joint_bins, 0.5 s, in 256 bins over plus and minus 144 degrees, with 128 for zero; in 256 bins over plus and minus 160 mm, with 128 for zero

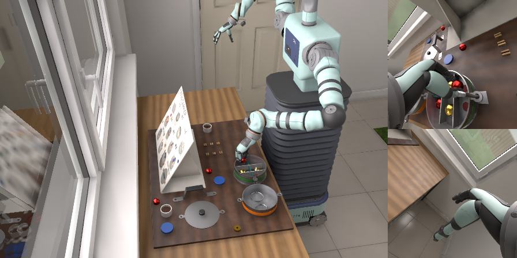R joints 17 138 -44 136 72 -13 62, 333 -417 1059, 0 0 -100, 100 0 0, 81, tips 13 -10 103, 18 89 104, 3 90 105. L joints 19 76 -38 114 59 -78 105, 414 398 872, -7 -10 -99, -83 -54 11, 12, tips 14 -21 105, 13 -55 105, 6 -37 58. Torso joints 303. Base. Camera 743 1561 1954, -8 -79 -61, -99 14 -4

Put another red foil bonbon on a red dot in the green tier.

128 128 128 128 128 128 128 255 128 128 128 128 128 128 128 128 128 127 125 127 125 125 130 127 35 128 130 129 128 125 129 128 128 128 128 128 128 128
